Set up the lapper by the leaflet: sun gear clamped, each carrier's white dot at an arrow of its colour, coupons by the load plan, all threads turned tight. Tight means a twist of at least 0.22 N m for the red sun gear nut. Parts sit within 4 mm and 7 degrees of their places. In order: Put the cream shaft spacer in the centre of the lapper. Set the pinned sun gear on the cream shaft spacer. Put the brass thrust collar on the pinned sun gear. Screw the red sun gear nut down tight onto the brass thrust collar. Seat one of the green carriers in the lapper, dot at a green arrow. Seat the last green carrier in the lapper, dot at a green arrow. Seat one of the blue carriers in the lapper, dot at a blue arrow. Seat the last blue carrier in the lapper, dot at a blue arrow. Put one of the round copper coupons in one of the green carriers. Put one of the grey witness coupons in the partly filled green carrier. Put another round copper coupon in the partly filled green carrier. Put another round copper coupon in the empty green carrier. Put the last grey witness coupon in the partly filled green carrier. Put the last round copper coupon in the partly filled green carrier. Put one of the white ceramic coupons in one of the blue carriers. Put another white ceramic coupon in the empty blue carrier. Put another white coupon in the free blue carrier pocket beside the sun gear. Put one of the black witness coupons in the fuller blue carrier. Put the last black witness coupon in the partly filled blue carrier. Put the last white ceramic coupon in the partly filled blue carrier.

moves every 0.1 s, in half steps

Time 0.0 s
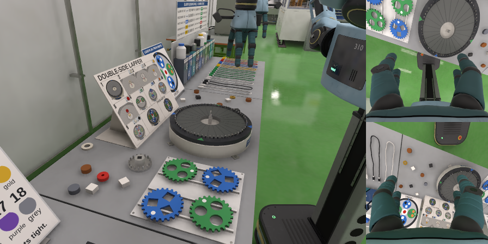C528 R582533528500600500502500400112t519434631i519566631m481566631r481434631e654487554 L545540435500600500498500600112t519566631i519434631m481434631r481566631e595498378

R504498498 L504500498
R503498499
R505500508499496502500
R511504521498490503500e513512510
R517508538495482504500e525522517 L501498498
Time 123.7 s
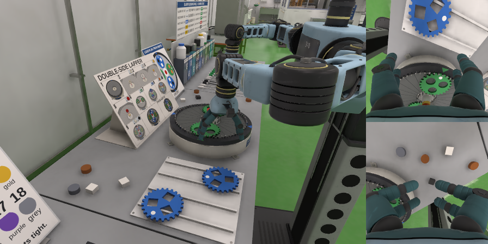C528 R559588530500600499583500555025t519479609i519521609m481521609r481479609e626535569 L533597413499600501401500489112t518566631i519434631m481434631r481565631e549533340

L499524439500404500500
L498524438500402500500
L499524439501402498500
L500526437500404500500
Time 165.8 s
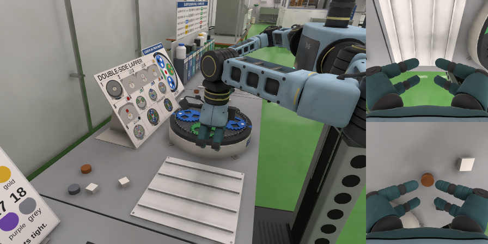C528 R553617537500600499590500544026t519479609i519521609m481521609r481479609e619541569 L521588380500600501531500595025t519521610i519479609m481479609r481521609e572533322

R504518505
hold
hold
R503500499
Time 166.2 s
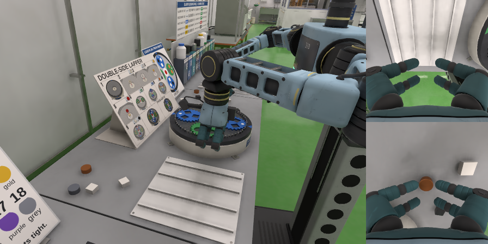C528 R553619537500600500589500545026t519479609i519521609m481521609r481479609e619542568 L521588380500600501531500595025t519521610i519479609m481479609r481521609e572533322

hold
R501510498
R501526498
R501538498
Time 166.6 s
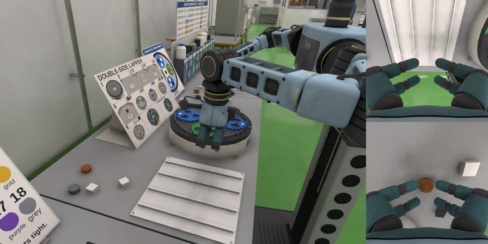C528 R553622537500600500589500545026t519479609i519521609m481521609r481479609e619542568 L521588380500600501531500595025t519521610i519479609m481479609r481521609e572533322

R501540498
R500532500t500501499i500498499m500498499r500502499
R503524499t500503498i500495497m500495498r500505498
R502516501t500505500i500495500m500495500r500505500
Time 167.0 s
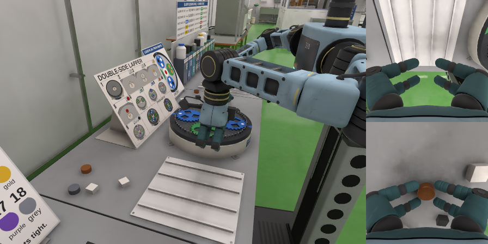C528 R553627537500600500589500545021t519481608i519518608m481518608r481482608e617544568 L521588380500600501531500595025t519521610i519479609m481479609r481521609e572533322

Ri500496501m500496501r500504501
Rt500504501i500496501m500496501r500504501
Rt500505500i500495500m500496500r500499500
Rt500505500i500495500m500495500r500498500
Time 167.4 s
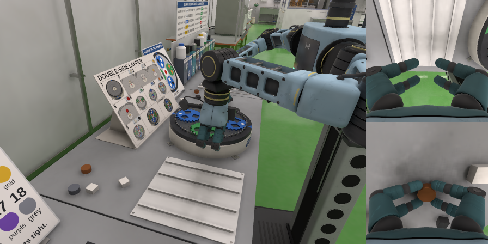C528 R553628537500600500589500545011t519486609i519513609m481514609r481484609e617545568 L521588380500600501531500595025t519521610i519479609m481479609r481521609e572533322

Rt500505500i500495500m500498500
Rt500502498i500496497m500496497r500506497
Rt500506494i500490491m500489491r500515491
Rt500510490i500485485m500483485r500519485
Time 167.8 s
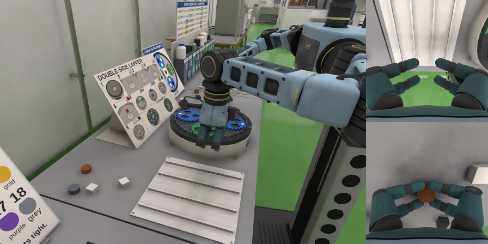C528 R553628537500600500589500545004t519489607i519509607m481511607r481488607e617545568 L521588380500600501531500595025t519521610i519479609m481479609r481521609e572533322

Rt500507494i500489491m500487490r500513491
R501496498t500504497i500494496m500491494r500509495
R501490498r500508495
R502478497500498500500
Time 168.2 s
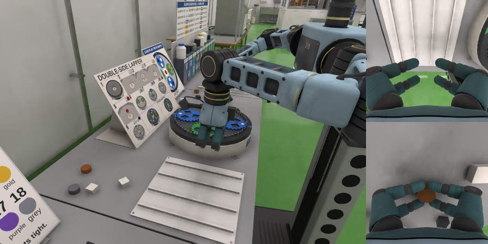C528 R553628537500600500589500545003t519489607i519509607m481511608r481488607e617544568 L521588380500600501531500595025t519521610i519479609m481479609r481521609e572533322

R500460496500496500500
R493442477500482500500
R480428448500462500500
R469424420500440500500t500505497i500492495m500489492r500510493e448500494
